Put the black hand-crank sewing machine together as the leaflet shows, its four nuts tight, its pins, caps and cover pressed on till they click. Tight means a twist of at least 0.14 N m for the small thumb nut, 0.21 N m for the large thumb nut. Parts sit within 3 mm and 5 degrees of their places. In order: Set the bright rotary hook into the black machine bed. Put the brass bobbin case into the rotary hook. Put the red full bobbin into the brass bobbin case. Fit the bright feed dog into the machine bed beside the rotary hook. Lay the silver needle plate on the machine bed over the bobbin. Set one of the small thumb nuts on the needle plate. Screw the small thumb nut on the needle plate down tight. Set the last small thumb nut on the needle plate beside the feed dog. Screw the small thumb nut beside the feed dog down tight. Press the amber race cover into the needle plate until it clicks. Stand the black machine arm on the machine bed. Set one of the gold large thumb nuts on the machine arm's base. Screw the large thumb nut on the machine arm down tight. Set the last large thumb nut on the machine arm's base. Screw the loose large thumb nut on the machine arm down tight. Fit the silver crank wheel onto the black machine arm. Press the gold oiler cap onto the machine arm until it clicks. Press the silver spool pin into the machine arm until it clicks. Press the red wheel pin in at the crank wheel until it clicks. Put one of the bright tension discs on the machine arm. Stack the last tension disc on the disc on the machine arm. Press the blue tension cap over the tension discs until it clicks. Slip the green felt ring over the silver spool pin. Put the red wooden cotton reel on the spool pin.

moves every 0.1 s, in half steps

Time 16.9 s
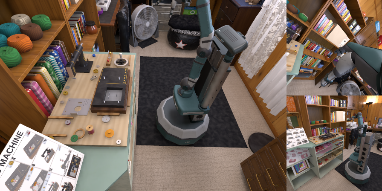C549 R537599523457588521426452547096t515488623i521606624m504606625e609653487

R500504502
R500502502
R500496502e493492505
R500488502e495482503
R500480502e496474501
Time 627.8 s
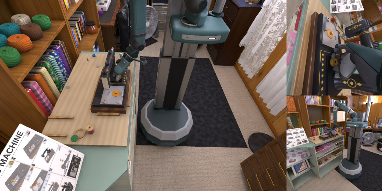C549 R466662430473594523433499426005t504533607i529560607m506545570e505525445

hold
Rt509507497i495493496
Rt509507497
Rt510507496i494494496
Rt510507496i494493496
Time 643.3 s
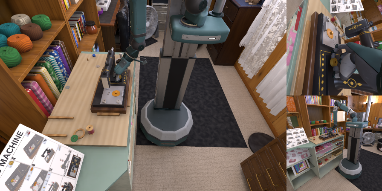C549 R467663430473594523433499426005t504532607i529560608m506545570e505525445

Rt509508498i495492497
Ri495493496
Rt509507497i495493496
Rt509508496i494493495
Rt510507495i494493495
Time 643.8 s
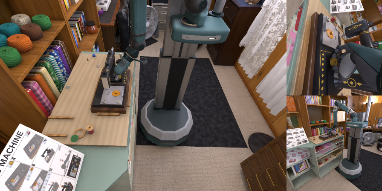C549 R467662430474594523433499426007t507532607i525563609m506545570e505525445

Rt511507495
Rt510507496i495491495
Rt509507496
hold
Rt503496501i498501498
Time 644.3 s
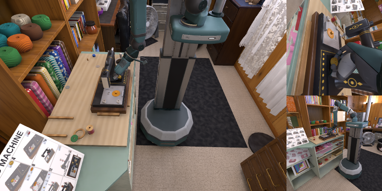C549 R467663431474594523433500426010t515530606i518566610m506545570e505525445

Rt503495501i500504498
Rt501495500i501504498
Rt495497500i505502499
Rt490500500i510498500
Rt486503500i512495500
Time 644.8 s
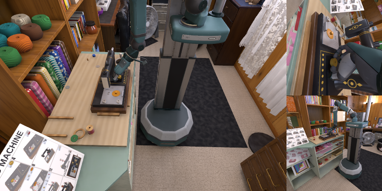C549 R466663430473594523433499426016t510525607i525568608m506545570e505525445

Rt490505500i509495500
Rt497507499i503493499
Rt504510499i497490498
Rt508512497i494488496
Rt509509499
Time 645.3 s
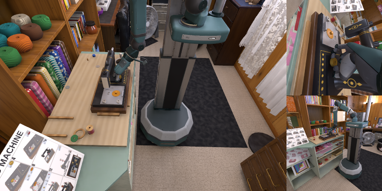C549 R466662430473594523433499426005t504533607i529559608m506545570e505525445

Rt509507498i495493497
Rt509507497i494493496
Rt509507496i493494496
Rt510507496
Rt511507496i494492495
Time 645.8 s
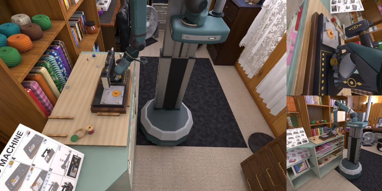C549 R467662430474594523433499426007t508532607i525563609m506545570e505525445

Rt511507496i495491495
Rt510507496i495490495
hold
Rt503496500i497500498
Rt502495501i499503498
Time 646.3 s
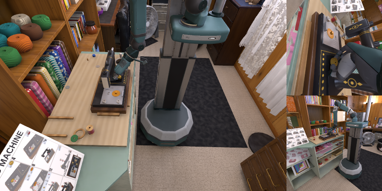C549 R467663430474594523433500426012t516529606i517566609m506545570e505525445

Rt501495500i500504498
Rt498497500i504503499
Rt492500500i509500500
Rt487502500i512496500
Rt487504500i511495500
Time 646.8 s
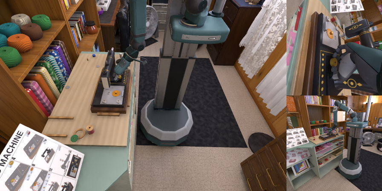C549 R466663430473594523433499426015t507526607i527567608m506545570e505525445

Rt493505500i505494500
Rt502509499i499492498
Rt507512498i494489496
Rt510509498i494490496
hold
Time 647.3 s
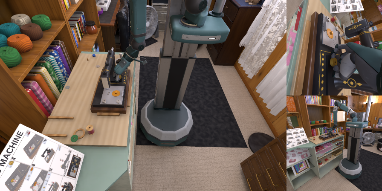C549 R466662430473594523433499426005t505532607i529560608m506545570e505525445

Rt509507497
Rt509507497i495493496
Rt510507496i494493495
Rt510507496i493493495
Rt510507495i493493495
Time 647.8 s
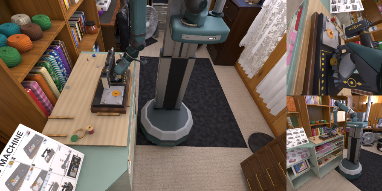C549 R467662431474594523433499426007t509532607i525563609m506545570e505525445

Rt510507496
R498502498t509507496i496490495
Rt505496500i497499498
Rt503496500i498502498
Rt502495500i500504498
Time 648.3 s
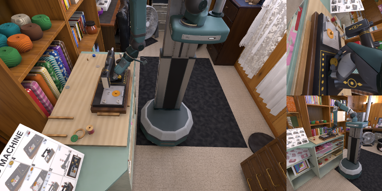C549 R467663430474594523433499426013t516527607i517566608m506545570e505525445

Rt499497500i502504499
Rt494499500i506501500
Rt489501500i511498500
Rt487503500i512495500
Rt491504500i508494500
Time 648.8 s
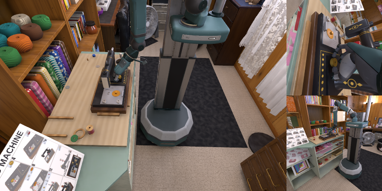C549 R466663430473594523433499426015t506526607i528567608m506545570e505525445

Rt498507500i501492499
Rt505511498i496490497
Rt508512497i494489496
Rt509508498i495492497
hold
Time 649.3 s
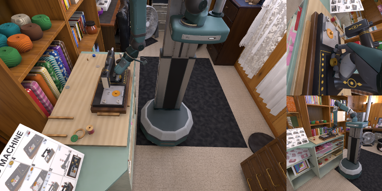C549 R466662430473594523433499426005t505532607i529560608m506545570e505525445

Rt509507497i494493496
Rt509507497i494494496
Rt510507496i494493496
Rt511507495i495492495
Rt510507495i495491495
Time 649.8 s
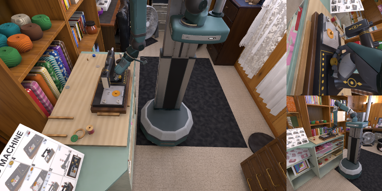C549 R467663431474594523433499426008t511531607i523564609m506545570e505525445

Rt510508496
hold
Rt504496500i498500498
Rt503495500i499504498
Rt502495500
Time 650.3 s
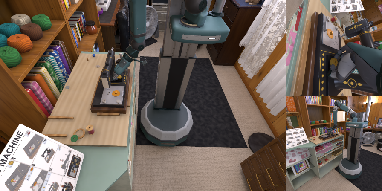C549 R467663430474594523433499426013t516528606i518566609m506545570e505525445

Rt497498500i504503499
Rt490500500i509499500
Rt486502500i512496500
Rt488504500i510495500
Rt495506500i504494499
